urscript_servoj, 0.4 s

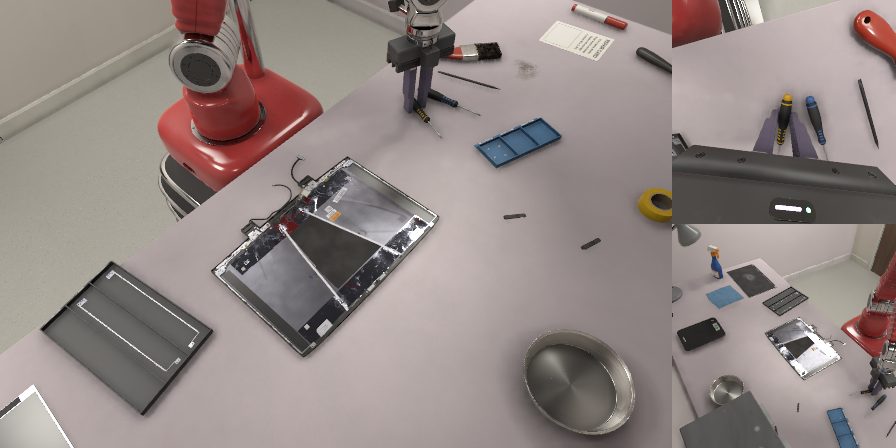R joints -41 12 124 0 44 64, 344 283 14, 0 -1 -100, 39 92 -1, 23. Camera 797 -412 720, -43 39 -82, 74 67 -6
servoj([-0.7213, 0.2165, 2.1612, -0.0046, 0.7697, 1.1234])
rq_move(210)

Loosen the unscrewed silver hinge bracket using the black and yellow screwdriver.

servoj([-0.7222, 0.2096, 2.1593, -0.0045, 0.7781, 1.1243])
rq_move(254)
